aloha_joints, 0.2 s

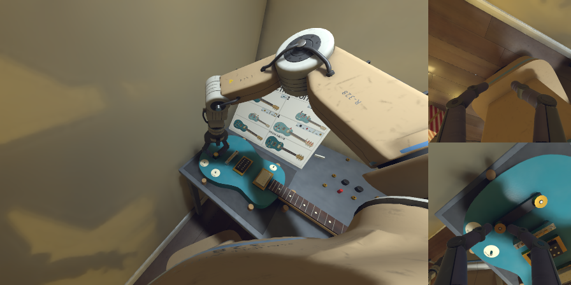R joints 103 7 -128 78 -56 18 -99, 451 -165 832, 0 0 -100, -15 -99 0, 26, tips 0 -22 146, 0 21 146. L joints 17 28 -120 53 1 -22 -96, 50 331 430, 0 0 -100, 84 -54 0, 40, tips 0 28 146, 0 -28 147. Torso joints 476. Base. Head -20 49. Camera 96 -26 1343, 62 -23 -75, -34 -94 0
[0.289, 0.490, -2.102, 0.928, 0.012, -0.377, -1.683, 0.32, 0.000, 0.028, 0.146, 0.000, -0.028, 0.147, 1.802, 0.129, -2.238, 1.356, -0.975, 0.321, -1.733, 0.21, 0.000, -0.022, 0.146, 0.000, 0.021, 0.146, 0.476, 0.000, 0.000, 0.000, -0.351, 0.849]

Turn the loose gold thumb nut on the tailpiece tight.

[0.282, 0.478, -2.101, 0.901, 0.012, -0.364, -1.681, 0.32, 0.000, 0.028, 0.146, 0.000, -0.028, 0.146, 1.794, 0.129, -2.235, 1.347, -0.977, 0.320, -2.198, 0.21, 0.000, -0.022, 0.146, 0.000, 0.022, 0.146, 0.479, 0.000, 0.000, 0.000, -0.351, 0.849]
